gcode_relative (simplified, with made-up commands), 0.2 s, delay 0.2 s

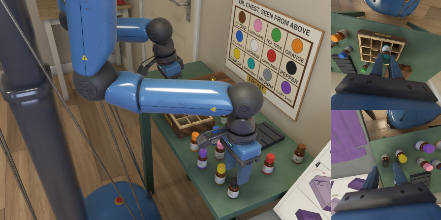R 316 -362 94, 7 0 -100, 0 100 0, 42. L 307 7 121, 21 0 -98, 0 100 0, 20. Base. Camera -34 -762 657, 30 75 -59, 92 -38 -1

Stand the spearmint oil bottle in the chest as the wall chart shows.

T1 G91 G1 X0.5 Y0.1 Z-12.3
T2 G91 G1 X-0.3 Y-0.5 Z-20.0 A0.0 B0.0 C0.0 S0.2
